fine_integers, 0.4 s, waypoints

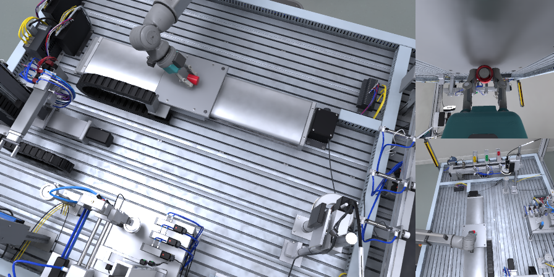R 34 -722 894, 64 0 -77, 0 100 0, 26. Camera 312 -1224 1877, -15 32 -94, 94 35 -3
3371,-72237,89407,16,24475,-33,2616

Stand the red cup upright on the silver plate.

3324,-72243,96115,13,24436,-33,0
